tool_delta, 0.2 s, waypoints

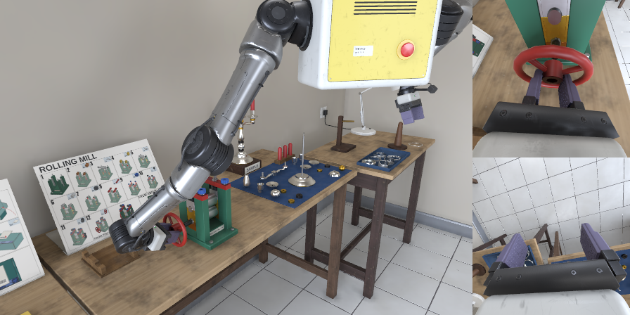R 708 304 1320, 26 93 -27, -73 0 -68, 94. L -218 555 906, 52 43 74, 72 26 -65, 31. Base. Camera 625, -1 32 95, 100 2 0

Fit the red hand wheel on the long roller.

R501501500500500500500 L505500507500500500469 B500500500
